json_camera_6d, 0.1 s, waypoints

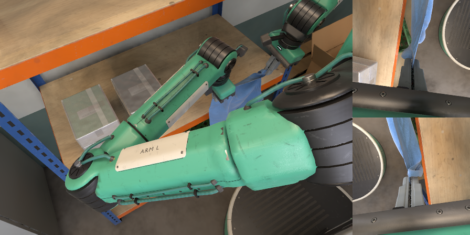R 301 -156 829, -16 51 84, -48 -79 38, 2. L 123 -66 777, 14 36 92, 51 77 -38, 2. Camera 1412, -7 -58 -81
{"right": {"position": [0.301, -0.156, 0.829], "rotation": [-0.860, 0.347, -0.375, -0.485, -0.786, 0.383], "gripper": 0.002}, "left": {"position": [0.123, -0.066, 0.777], "rotation": [0.848, -0.524, 0.075, 0.509, 0.770, -0.385], "gripper": 0.002}}

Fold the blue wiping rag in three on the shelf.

{"right": {"position": [0.303, -0.152, 0.851], "rotation": [-0.859, 0.368, -0.356, -0.479, -0.824, 0.303], "gripper": 0.000}, "left": {"position": [0.125, -0.062, 0.799], "rotation": [0.857, -0.507, 0.092, 0.510, 0.805, -0.303], "gripper": 0.000}}
